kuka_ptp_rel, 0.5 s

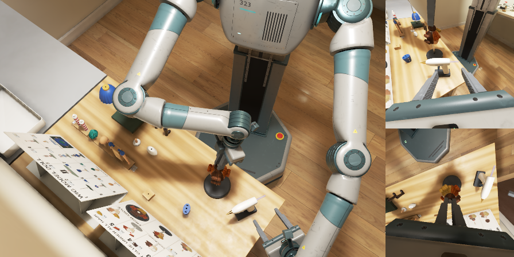R joints 70 14 -94 113 -118 100 -32, 481 -18 204, 14 -16 -98, 75 66 0, 12. L joints 64 19 -83 31 -65 103 -121, 602 192 150, -62 -46 -64, -70 70 17, 73. Torso joints 869. Base. Camera 978 92 1423, -44 -18 -88, -32 95 -3

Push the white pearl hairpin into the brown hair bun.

R: PTP_REL {A1 0.34, A2 -0.12, A3 0.17, A4 0.36, A5 0.38, A6 0.47, A7 0.30}
R: GRIP(30.1)
L: PTP_REL {A1 -0.02, A2 0.23, A3 0.03, A4 0.53, A5 0.03, A6 -0.14, A7 0.27}
